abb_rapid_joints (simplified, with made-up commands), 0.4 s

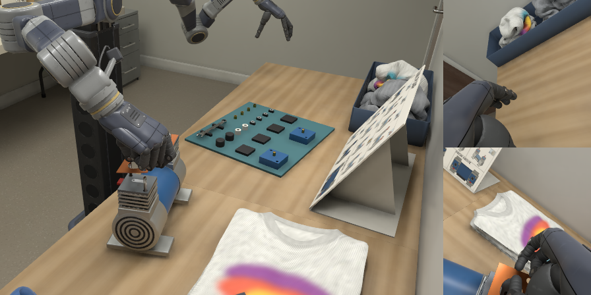R joints 79 90 -85 43 118 -75 -46, 469 -606 992, -5 16 -99, 99 16 -2, 1, tips 17 34 106, 19 56 108, 6 45 63, -10 43 56, -22 42 51. L joints 93 47 -52 116 50 -98 5, 374 446 975, 0 0 -100, -97 -26 0, 96, tips 15 12 123, 21 -106 124, 4 -106 125, -13 -107 122, -28 -104 102. Torso joints 556. Base. Camera 847 -1200 1425, -32 81 -49, 92 40 5
T_ROB_R: MoveAbsJ [79.5,90.3,-84.8,43.2,118.1,-74.7,-45.7], v10, fine, tool0;
T_ROB_R: g_MoveTo 1.4;
T_ROB_R: Set_thumb [17.4,34.1,106.3];
T_ROB_R: Set_index [18.7,56.4,107.8];
T_ROB_R: Set_middle [6.3,44.6,62.8];
T_ROB_R: Set_ring [-9.9,43.1,56.3];
T_ROB_R: Set_little [-22.0,41.8,51.4];
T_ROB_L: MoveAbsJ [93.0,46.7,-51.7,115.8,49.6,-97.8,4.8], v10, fine, tool0;
T_ROB_L: g_MoveTo 96.0;
T_ROB_L: Set_thumb [15.1,12.0,123.1];
T_ROB_L: Set_index [21.1,-105.7,124.2];
T_ROB_L: Set_middle [4.0,-106.2,125.3];
T_ROB_L: Set_ring [-12.5,-106.9,121.5];
T_ROB_L: Set_little [-28.1,-104.4,102.2];
Set_torso [556.4];
Set_base [0.0,0.0,0.0];

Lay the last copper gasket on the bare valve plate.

T_ROB_R: MoveAbsJ [77.1,91.0,-85.9,41.0,116.2,-76.6,-43.8], v30, fine, tool0;
T_ROB_R: g_MoveTo 0.0;
T_ROB_R: Set_thumb [17.7,39.0,103.3];
T_ROB_R: Set_index [19.5,51.8,104.8];
T_ROB_R: Set_middle [6.5,44.6,63.2];
T_ROB_R: Set_ring [-9.9,43.3,56.0];
T_ROB_R: Set_little [-21.7,41.4,52.0];
T_ROB_L: MoveAbsJ [92.9,46.8,-51.6,115.8,49.7,-97.9,4.9], v10, fine, tool0;
Set_base [-0.1,0.0,0.0];
